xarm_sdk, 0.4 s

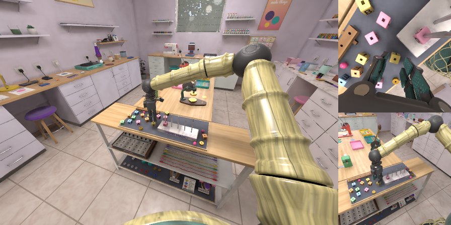R 769 -36 85, -1 -1 -100, -100 8 1, 40. Base. Head -12 36. Camera 136 -19 579, 79 -17 -59, -21 -98 0
arm.set_servo_cartesian([768.8, -36.4, 85.2, 179.7, -0.3, -94.4])
arm.set_gripper_position(307)
base.move(0.0, 0.0, 0.0)
head.move(-12.0, 35.9)

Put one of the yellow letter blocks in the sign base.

arm.set_servo_cartesian([768.2, -36.6, 54.5, 179.7, -0.3, -94.4])
